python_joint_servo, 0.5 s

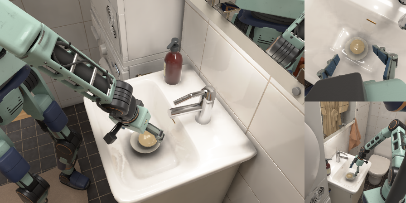R joints 31 61 35 107 -23 22 -78, 494 84 822, 2 38 -93, 100 -3 1, 122. Torso joints 438. Camera 728 -377 1520, -27 63 -73, 92 39 0
arm.servo_j([0.543, 1.068, 0.614, 1.869, -0.406, 0.381, -1.357])
arm.gripper.move(0.122)
torso.move(0.438)

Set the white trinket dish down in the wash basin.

arm.servo_j([0.653, 0.877, 0.747, 1.964, -0.338, 0.509, -1.357])
